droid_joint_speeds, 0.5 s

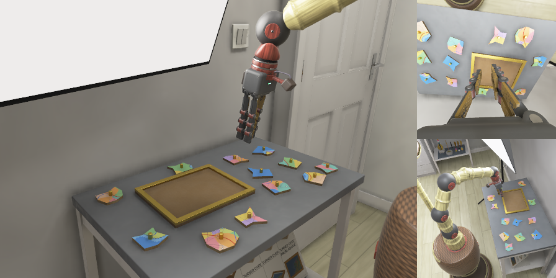R joints -19 0 24 97 -6 50 29, 562 165 228, 18 -2 -98, 12 99 1, 24. Torso joints 184. Base. Camera 188 941 529, 51 -78 -35, -84 -55 1

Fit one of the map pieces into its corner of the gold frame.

[0.00, 0.00, 0.00, -0.01, 0.00, 0.00, 0.00, 0.82, -0.095, 0.000, 0.000, 0.000]
